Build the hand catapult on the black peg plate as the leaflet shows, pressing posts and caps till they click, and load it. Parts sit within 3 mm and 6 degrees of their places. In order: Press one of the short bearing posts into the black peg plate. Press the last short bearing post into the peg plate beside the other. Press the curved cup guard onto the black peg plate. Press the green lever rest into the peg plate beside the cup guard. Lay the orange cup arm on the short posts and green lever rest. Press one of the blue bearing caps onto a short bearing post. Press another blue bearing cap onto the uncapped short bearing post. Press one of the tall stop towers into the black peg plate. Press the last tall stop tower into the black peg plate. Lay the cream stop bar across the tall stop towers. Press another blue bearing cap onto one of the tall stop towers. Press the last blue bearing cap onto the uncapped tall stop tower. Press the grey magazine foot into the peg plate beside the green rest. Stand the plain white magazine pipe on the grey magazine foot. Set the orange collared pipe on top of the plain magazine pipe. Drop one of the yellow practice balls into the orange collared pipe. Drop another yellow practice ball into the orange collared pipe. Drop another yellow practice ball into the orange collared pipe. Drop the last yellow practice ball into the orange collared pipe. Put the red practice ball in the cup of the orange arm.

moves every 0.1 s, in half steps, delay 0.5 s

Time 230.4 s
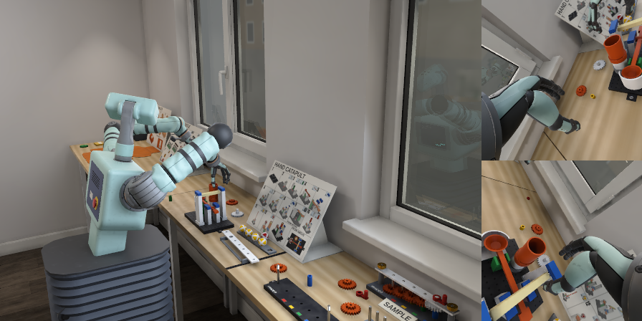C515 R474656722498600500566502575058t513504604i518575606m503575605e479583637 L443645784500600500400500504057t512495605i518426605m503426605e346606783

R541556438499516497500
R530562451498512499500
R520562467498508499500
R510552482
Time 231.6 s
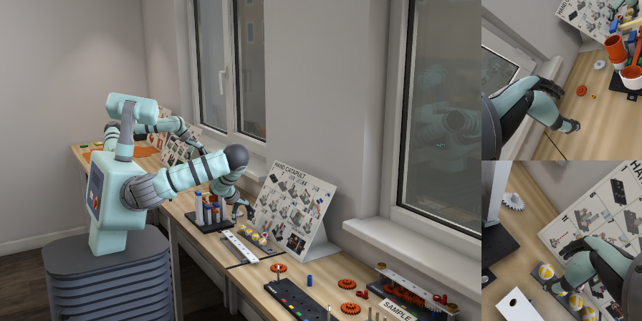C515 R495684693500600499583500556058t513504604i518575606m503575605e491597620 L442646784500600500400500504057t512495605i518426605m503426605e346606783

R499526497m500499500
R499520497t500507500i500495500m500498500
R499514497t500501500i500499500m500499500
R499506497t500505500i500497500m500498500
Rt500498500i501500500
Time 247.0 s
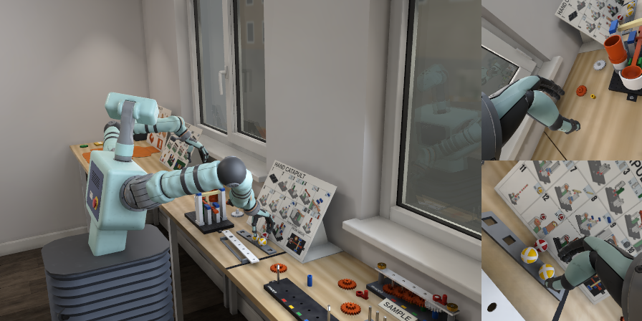C515 R513684661500600500583500556047t513509605i518569606m504569606e488599585 L442645784500600500400500504057t512495605i518426605m503426605e346606783

R499514497
R499506497
hold
hold
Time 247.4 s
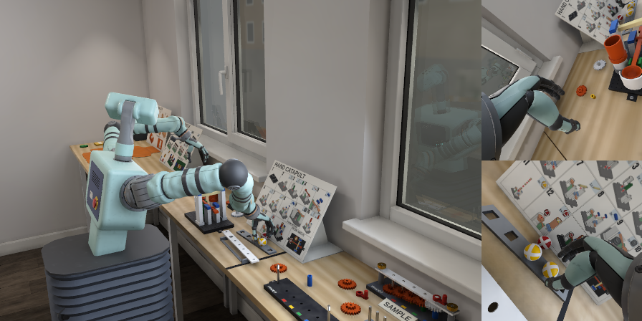C515 R514690661501600500583500556045t513510605i518568606m504568606e490603586 L442646784500600500400500504057t512495605i518426605m503426605e346606783

hold
hold
R499500497t500505500i500495500m500494500
hold
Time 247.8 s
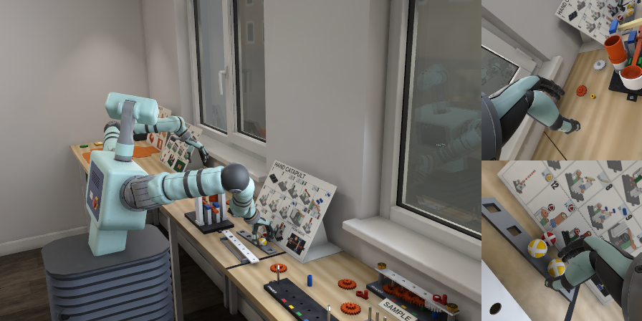C515 R514693661501600500583500556045t513510605i518568606m504568606e491605587 L442646784500600500400500504057t512495605i518426605m503426605e346606783

Ri500495500
Rt500504500i500494500m500494500
Rt500505500i500494500m500494500
Ri500494500m500494500
Rt500505500i500494500m500494500
R498492499t500504499i500498499m500499499
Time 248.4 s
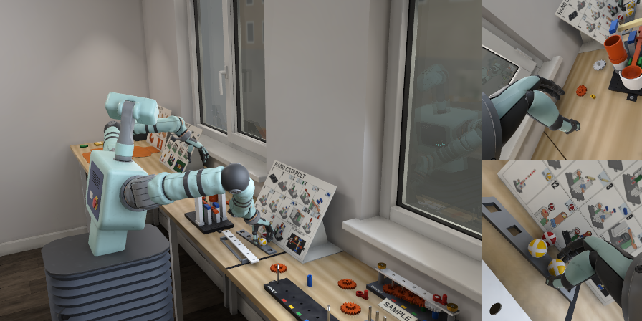C515 R514693661501600500583500556036t513514605i518564606m504563606e491605587 L442646784500600500400500504057t512495605i518426605m503426605e346606783

R497470501t500508498i499496498m500498498
R494442504t501512497i499495498m500498498
R487420514m500497499e485450506
R479410531i500493499m500496499e486442516
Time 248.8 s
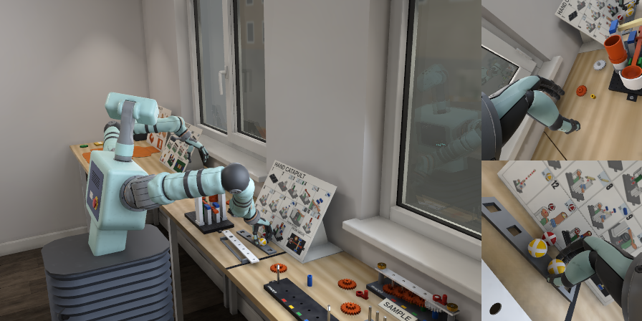C515 R514693661501600500583500556029t513517605i518558606m504558606e491605587 L442646784500600500400500504057t512495605i518426605m503426605e346606783

R469416546500498500500t500510498e490450528
R461424556499496502500e492454542
R456432565499496502500e494456555
R452440570500496500500e493458563
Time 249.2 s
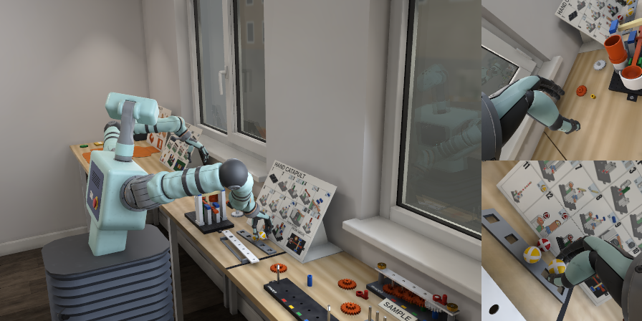C515 R512682662501600500583499556027t513518604i518559605m504558605e488598586 L443645784500600500400500504057t512495605i518426605m503426605e346606783

R451448574500496500500
R449454573502496501500
R448458575502496501500
R447464579500496500500
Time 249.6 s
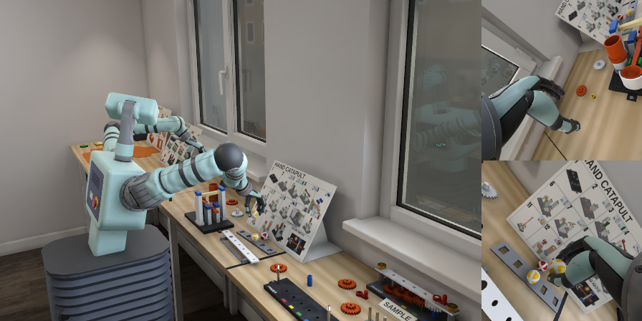C515 R504665675500600500581500558027t513518604i518558605m503558605e486587594 L442646784500600500400500504057t512495605i518426605m503426605e346606783

R447468579500494500500
R445472580502494501500
R445476580502496501500
R445480580502496501500e466490579
